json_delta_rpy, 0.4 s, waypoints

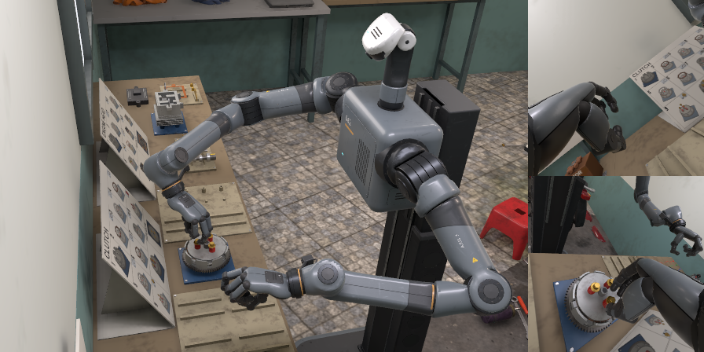R 552 -48 102, -3 5 -100, -61 79 6, 23, tips 17 27 123, 25 67 125, 6 66 125, -13 40 67. L 529 307 198, 64 -12 -75, -74 14 -66, 13, tips 17 -26 108, 26 -67 110, 6 -44 75, -13 -40 67. Base. Camera 731 1221 1154, -23 -80 -55, -97 25 4

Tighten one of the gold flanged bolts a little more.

{"right": {"position": {"x": 0.3, "y": 1.1, "z": -9.3}, "rotation": {"roll": -0.1, "pitch": 0.1, "yaw": -13.8}, "grip": 0.17, "thumb": {"thumb_x": 1.1, "thumb_y": 5.6, "thumb_z": -1.0}, "index": {"index_x": -0.1, "index_y": -3.7, "index_z": -1.0}, "middle": {"middle_x": 0.0, "middle_y": -3.0, "middle_z": -1.0}, "ring": {"ring_x": 0.0, "ring_y": 0.0, "ring_z": -1.0}}, "left": {"position": {"x": -0.3, "y": -0.4, "z": 0.3}, "thumb": {"thumb_x": -0.1, "thumb_y": -0.1, "thumb_z": 0.0}, "index": {"index_x": 0.3, "index_y": 0.0, "index_z": 0.0}, "middle": {"middle_x": 0.0, "middle_y": 0.0, "middle_z": 0.1}, "ring": {"ring_x": -0.2, "ring_y": 0.0, "ring_z": -0.8}}, "base": {"forward": 0.1, "left": 0.0, "turn_left": 0.0}}
